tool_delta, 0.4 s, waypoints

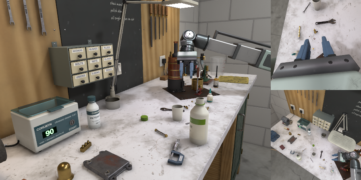R 242 200 956, -16 80 -58, -96 0 27, 36. Camera 1244, -1 27 96, 100 4 0

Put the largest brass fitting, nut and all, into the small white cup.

R498497631502500497500
